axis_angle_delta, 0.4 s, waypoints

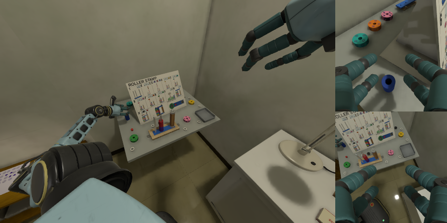R 448 76 532, 42 50 -76, 76 -65 0, 42, tips 19 -29 131, 19 29 131, -19 29 131, -19 -28 131. L 377 671 100, 80 23 -55, 28 -96 1, 40, tips 19 28 131, 19 -28 131, -19 -28 131, -19 28 131. Base. Head 40 41. Camera 116 57 606, 57 49 -66, 65 -76 0

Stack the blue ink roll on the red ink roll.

right position: -0.1 0.0 0.0; gripper: 4.2; index: 0.0 0.0 0.0; middle: 0.0 -0.1 -0.1; ring: 0.0 0.0 0.0
left position: 0.3 0.6 -4.4; rotation: 0.18 0.36 0.91 1.5; gripper: 4.1; thumb: 0.0 0.0 0.0; index: 0.0 0.0 0.0; middle: 0.0 0.1 0.0; ring: 0.0 0.0 0.0
base: 0.0 0.0 0.0
